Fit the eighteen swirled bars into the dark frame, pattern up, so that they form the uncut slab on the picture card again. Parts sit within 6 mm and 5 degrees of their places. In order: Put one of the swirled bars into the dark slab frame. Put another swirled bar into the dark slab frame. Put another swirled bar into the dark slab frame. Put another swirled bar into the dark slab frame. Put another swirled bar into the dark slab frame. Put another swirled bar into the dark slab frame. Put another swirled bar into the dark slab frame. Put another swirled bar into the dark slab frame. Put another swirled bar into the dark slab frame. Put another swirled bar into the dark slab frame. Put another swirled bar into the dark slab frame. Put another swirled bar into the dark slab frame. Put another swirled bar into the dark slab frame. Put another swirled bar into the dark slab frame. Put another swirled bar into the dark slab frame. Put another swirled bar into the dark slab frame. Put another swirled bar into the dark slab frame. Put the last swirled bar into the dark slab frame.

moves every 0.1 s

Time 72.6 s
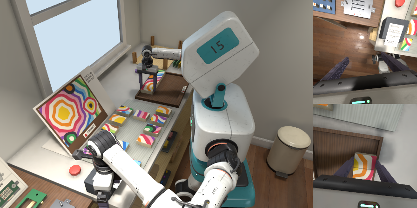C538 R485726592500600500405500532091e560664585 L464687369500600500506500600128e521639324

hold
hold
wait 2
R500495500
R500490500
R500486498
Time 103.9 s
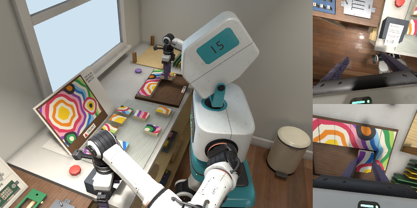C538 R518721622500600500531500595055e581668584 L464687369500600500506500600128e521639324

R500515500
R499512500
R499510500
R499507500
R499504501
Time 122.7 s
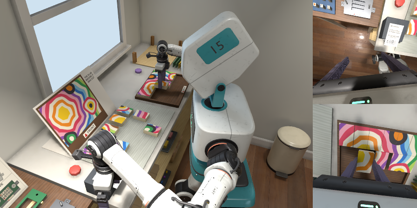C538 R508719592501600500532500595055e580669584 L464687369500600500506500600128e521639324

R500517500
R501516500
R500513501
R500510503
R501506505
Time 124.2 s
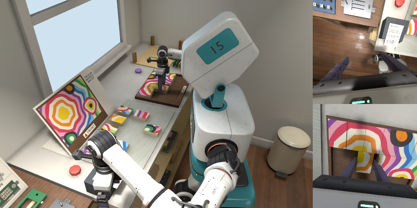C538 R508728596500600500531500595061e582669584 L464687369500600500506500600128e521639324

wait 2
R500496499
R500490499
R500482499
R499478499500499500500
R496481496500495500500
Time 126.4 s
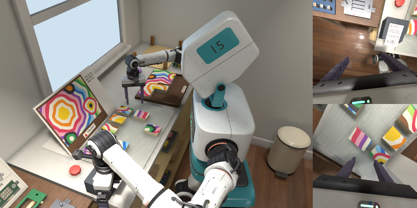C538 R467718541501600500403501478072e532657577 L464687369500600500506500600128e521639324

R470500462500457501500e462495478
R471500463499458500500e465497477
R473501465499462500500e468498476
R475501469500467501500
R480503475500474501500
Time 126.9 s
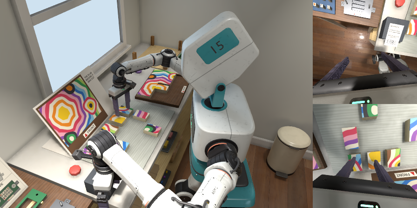C538 R452718522501600500444501417072e513656564 L464687369500600500506500600128e521639324

R484503480500482501500
R489503486500490501500
R493503492500496501500
R497502497
R499501499
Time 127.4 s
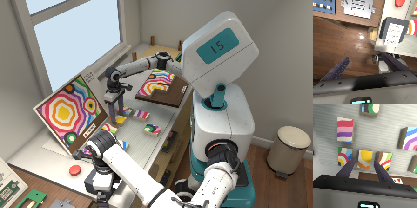C538 R446720515500600500460500408072e507656558 L464687369500600500506500600128e521639324

R500500500500500500500
hold
R500501500
R500507501499499500500
R500513502
R500516502
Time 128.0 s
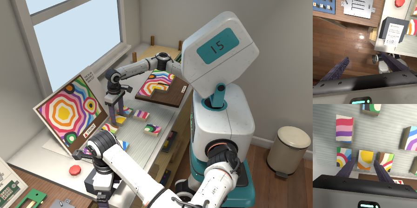C538 R446723515500600499461499408072e508658559 L464687369500600500506500600128e521639324

R500516500
R500512499
R500507500500500500460
R500503500500500500460
R500501500500500500460
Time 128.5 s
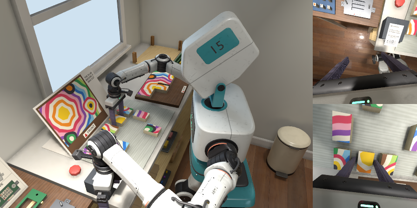C538 R446728515500600499461500408072e508660559 L464687369500600500506500600128e521639324

hold
hold
hold
R500500500500500500460
R500500500500500500490
R500500500500500500490
R500500500500500500490
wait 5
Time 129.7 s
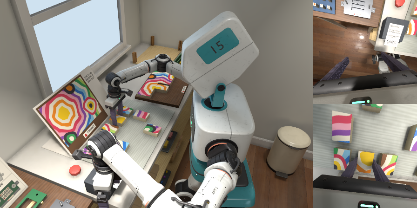C538 R446728515500600500461500408055e508660559 L464687369500600500506500600128e521639324

R500495500
R500488500
R501480501
R503476503500501500500
R507480508500506500500
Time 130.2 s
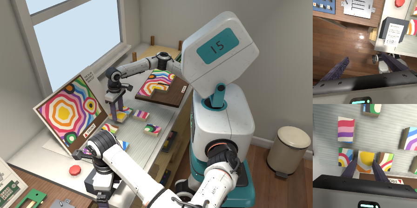C538 R447720516500600500459500409055e508657559 L464687369500600500506500600128e521639324

R512486513500512500500
R517492519500521499500
R521496523500529499500e523497520
R524498526500536500500e527498522
R526500528500541500500e530499522
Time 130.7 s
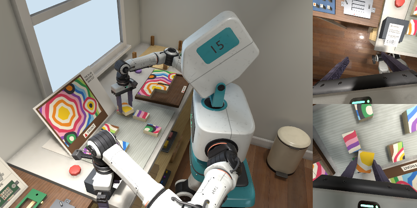C538 R458716528499600500419499441055e519655569 L464687369500600500506500600128e521639324

R527500529500543500500
R527499528500544499500
R526500528500544499500
R526500529500543500500
R527500529500543500500
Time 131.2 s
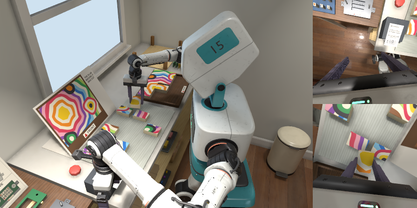C538 R472717544499600500402499520055e537658579 L464687369500600500506500600128e521639324

R527499529500543500500
R526499529500544499500
R526500529500544499500
R526500529500543500500
R527500529500543500500
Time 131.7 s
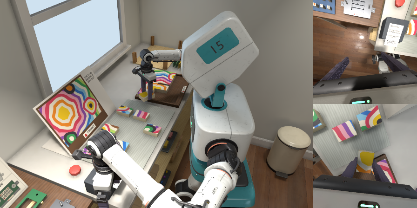C538 R487717560499600500449500586055e555662585 L464687369500600500506500600128e521639324

R527500528500543499500
R526500528500542499500
R524500526501539499500
R522500524501534500500
R518501519501525500500
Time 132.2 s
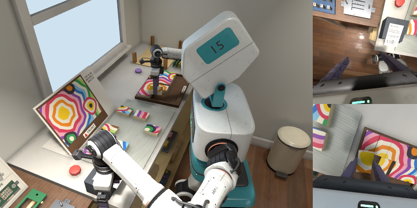C538 R500717575499600500518500598055e571666585 L464687369500600500506500600128e521639324

R514502515500517500500e515507498
R509502510500510500500e509506498
R506502506500505500500e505503498
R503501503e502500499
Re500502499
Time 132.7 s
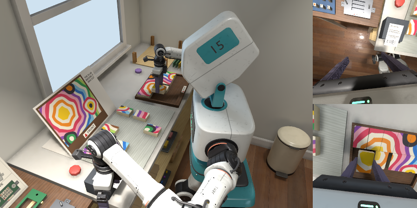C538 R504718579500600500532500595055e577668584 L464687369500600500506500600128e521639324

hold
hold
R499506500
R499513500500499499500
R500516500
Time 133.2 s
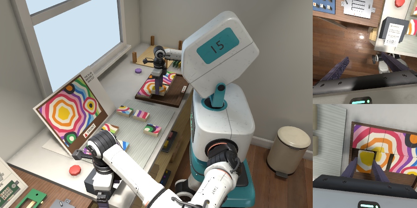C538 R503722579501600500531499595055e577669584 L464687369500600500506500600128e521639324

R500516500
R500513501
R500510502
R501506504
R501503506
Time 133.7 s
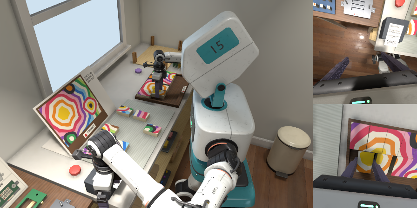C538 R504728580500600500531500595055e578669584 L464687369500600500506500600128e521639324

R501501507
R501501506
R500501504
R500501502500500500510
R499500501500500500506
hold
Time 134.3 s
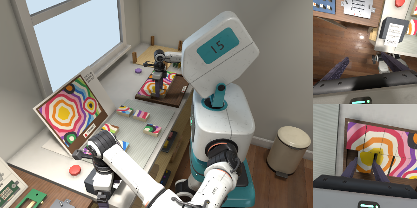C538 R504728582501600500531500595055e578669584 L464687369500600500506500600128e521639324

hold
hold
hold
hold
hold
R500496499
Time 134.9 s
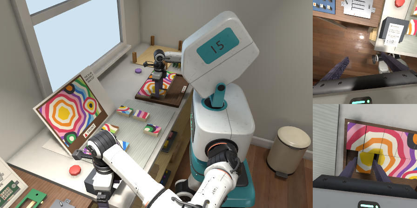C538 R504728582501600500531500595061e578669584 L464687369500600500506500600128e521639324

R500490499
R500482499
R500478499
R497481493500498500500
R493487485500494500500
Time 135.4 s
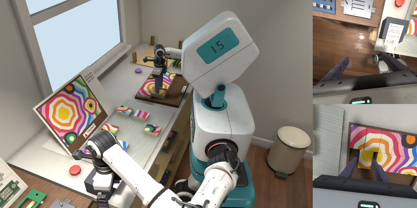C538 R503719581500600500530500595061e576668585 L464687369500600500506500600128e521639324

R487493471500490500500
R482497458499487500533
R478500449500483500500
R476501444500481500500
R475500441499480500500
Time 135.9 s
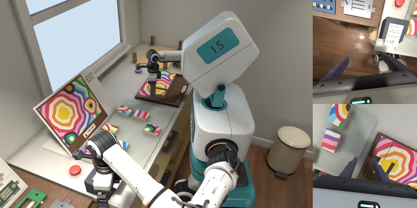C538 R493718558500600501503499600063e562664585 L464687369500600500506500600128e521639324

R475500441499480500500e452485493
R475500442499480500500
R475499442499480500500
R475500441499481500500
R475500441499481500500
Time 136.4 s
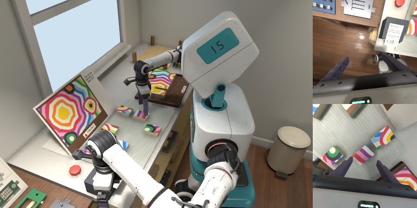C538 R480718525501600501465500594094e533656577 L464687369500600500506500600128e521639324

R475500442499480501500e450489469
R474500442499480501500e452490464
R474500442499480501500e454493459
R475500442499480500500
R475500442499480501500
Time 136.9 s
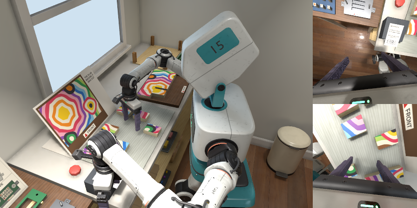C538 R467718493501600501433500574094e506652556 L464687369500600500506500600128e521639324

R474500442499480501500
R474500442499480501500
R475500443500481501500
R476500447500483501500
R478501453499485501500
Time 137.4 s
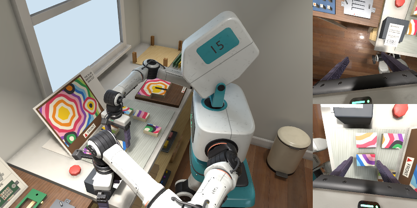C538 R454718461502600501411501545094e491653525 L464687369500600500506500600128e521639324

R482502462499488501500
R485503470499492501500
R489504480499496502500
R493503488500498502500
R496501495
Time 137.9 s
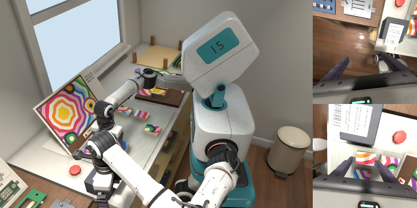C538 R448719446501600500405500532094e489655509 L464687369500600500506500600128e521639324

hold
hold
hold
hold
R499506501499500500500
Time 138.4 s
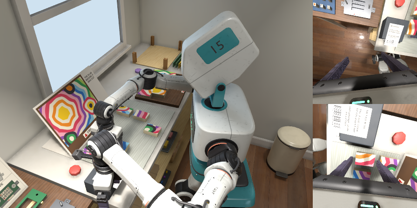C538 R447719446500600500405500532094e489654508 L464687369500600500506500600128e521639324

R499513501
R500517501
R500517500
R500513500
R500508500500500500460
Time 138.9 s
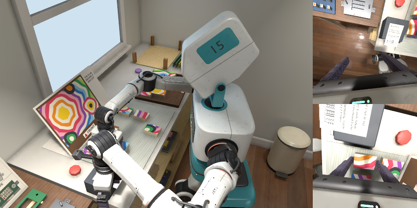C538 R447727446500600500405500532094e488658509 L464687369500600500506500600128e521639324

R500504500500500500460
R500501500500500500460
hold
R500500500500500500460
R500500500500500500490
R500500500500500500490
R500500500500500500490
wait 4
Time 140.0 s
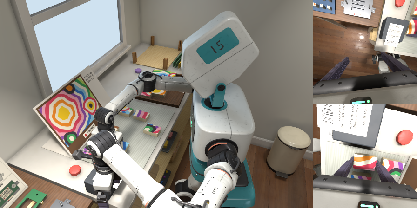C538 R447728446500600500405500532081e488659509 L464687369500600500506500600128e521639324

R500494500
R500488501
R501480502
R503476506500501500500
R507479515500506500500
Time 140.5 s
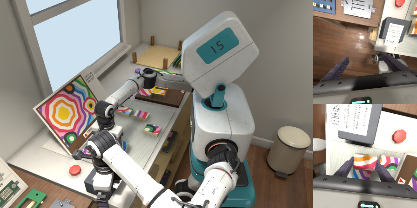C538 R448719448500600500406500534081e489655511 L464687369500600500506500600128e521639324

R512486524500512499500
R517492536500521499500e508491541
R521496544500530499500e512490548
R524499551500538499500
R526500554500543499500
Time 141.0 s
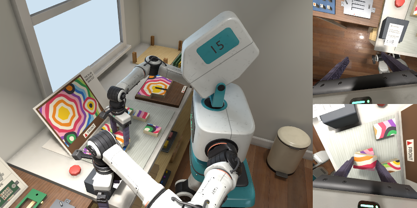C538 R458716471500600499436501577081e494650534 L464687369500600500506500600128e521639324

R527500555501544499500
R527500555501544499500
R527500556500545499500
R527500556500545499500
R527500556501545499500
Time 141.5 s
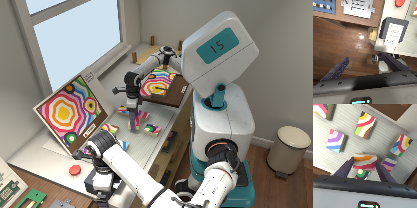C538 R473716501499600499515501599081e512650562 L464687369500600500506500600128e521639324

R526499556501545499500
R526500556500545499500e551505534
R526500556500545499500
R527500556501545499500
R527500556501545499500
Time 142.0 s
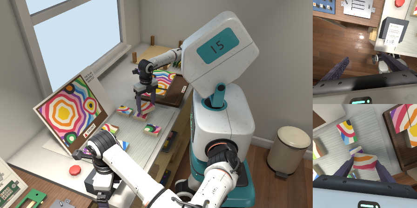C538 R487716532499600499585501553081e541655580 L464687369500600500506500600128e521639324

R526500556501545499500
R526500556501544499500
R524500552501540499500
R521501546501535499500
R518502539501527499500
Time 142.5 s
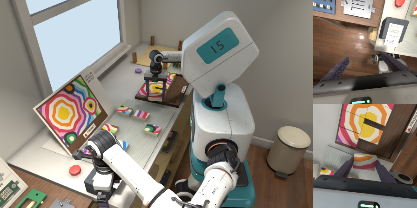C538 R500717559500600500598500482081e567665585 L464687369500600500506500600128e521639324

R514502531500519500500
R509502521500511500500
R506502512501505499500
R503501506
hold
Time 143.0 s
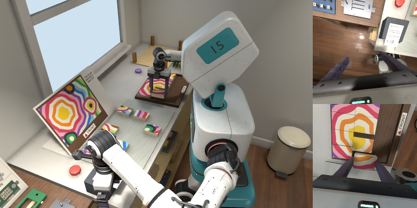C538 R503718567500600500595500468081e574668585 L464687369500600500506500600128e521639324

hold
hold
R499506500
R499513500
R500513501
R501509502
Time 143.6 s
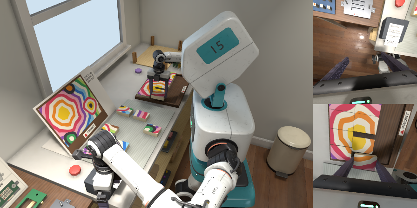C538 R503722567500600500595500468081e575668585 L464687369500600500506500600128e521639324

R502504506
R503501509
R503500509
R503501507e504507498
R501503504e503505500
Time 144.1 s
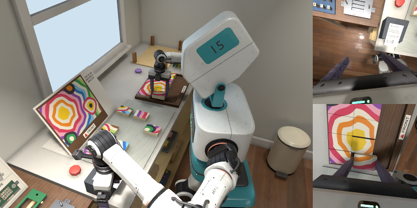C538 R505724571500600500595500468081e577670584 L464687369500600500506500600128e521639324

R500504501
R500507499500500500500
R499508499
R500507499
R500505499
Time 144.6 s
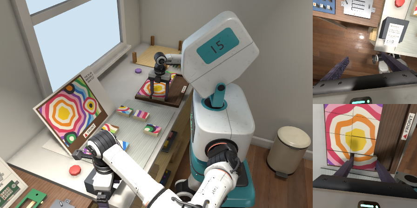C538 R504727571500600500595500468081e578670584 L464687369500600500506500600128e521639324

R500503500
R500502500500500500510
R500500500500500500506
hold
hold
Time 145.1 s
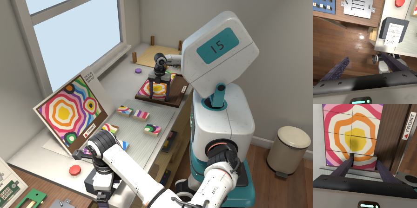C538 R504728571500600500595500468091e578670584 L464687369500600500506500600128e521639324

R500500500
hold
R500499500500500501500
R500493500502500506500
R500487500504500511500
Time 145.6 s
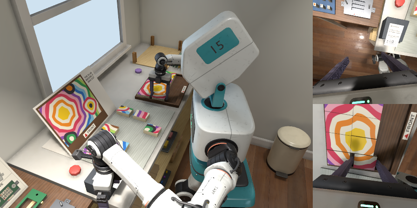C538 R504727571496600501595504468087e580671584 L464687369500600500506500600128e521639324

R500490500503500509500
R498496501501500504500
R494499502
R491500503
R491500503500500500500
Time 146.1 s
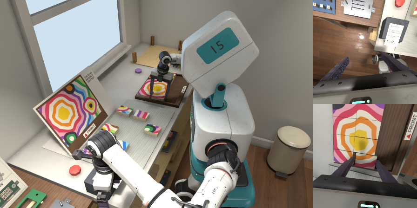C538 R502724572487599504594513468087e583672583 L464687369500600500506500600128e521639324

R492500503
hold
R498500500
R499500500
hold
hold
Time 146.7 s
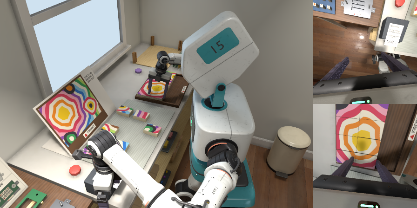C538 R500724573487599504594513468087e581671584 L464687369500600500506500600128e521639324

R500495500
R501490500
R500487500
R499487499500499500500
R495488494500496500500
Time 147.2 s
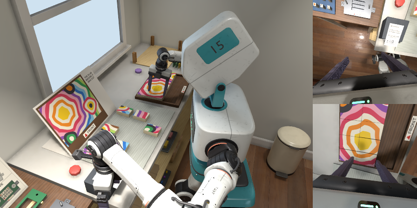C538 R500718572487599504594514470087e580671584 L464687369500600500506500600128e521639324

R489489487500492499500
R480493477500487499500
R472498467500482498485
R467501459500476498500
R464501455499473498500
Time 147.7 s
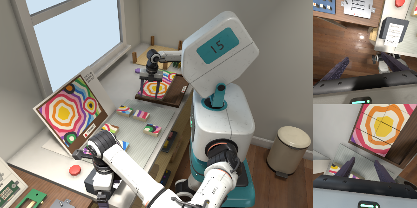C538 R486716555490599500599510503072e564664585 L464687369500600500506500600128e521639324

R463500454499473498500e447479493
R462500454500473498500e445478488
R462499454501472499500
R463500454500472499500
R463500455500472499500
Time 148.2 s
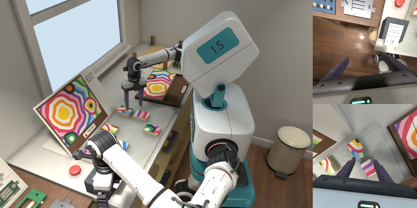C538 R466716530495600496585506553072e533654577 L464687369500600500506500600128e521639324

R463500455501472499500
R462500454501472499500
R463500455501473499500e455493460
R466501459501476500500
R469502464502479501500
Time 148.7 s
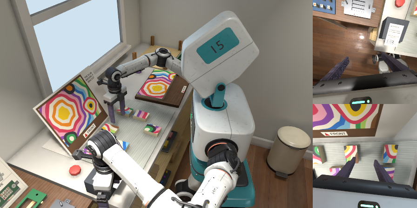C538 R447717505500600498549502587072e507650556 L464687369500600500506500600128e521639324

R474505471501484500500
R479506477501489500500
R485506485501494501500
R491505492500497501500
R496503497
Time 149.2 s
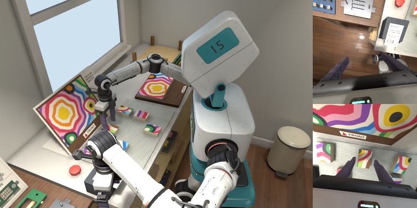C538 R438720496501600499535500594072e497652542 L464687369500600500506500600128e521639324

hold
hold
hold
hold
R500506500
R500512499501501501500
